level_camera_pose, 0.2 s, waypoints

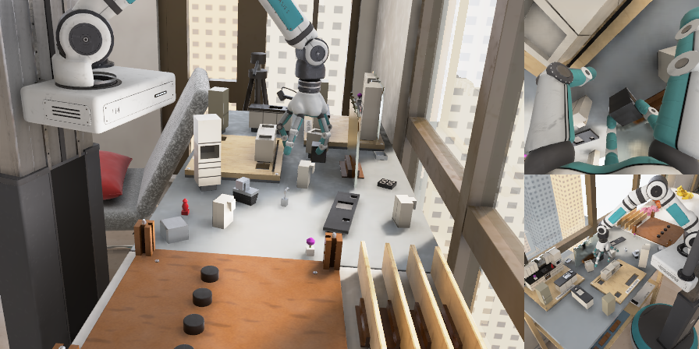R 133 454 1362, 0 100 0, 99 0 -16, 83, tips 0 -49 146, 113 -37 129, 29 40 147, -29 40 146, -112 -37 129. Base. Camera 518, 1 37 93, 100 -4 0
R533614590500600500599500484083t500500500i500500500m500500500r500500500l500500500 B500500500

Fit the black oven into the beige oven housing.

R529605592499600500600500491081m497499499r502500500l499500500
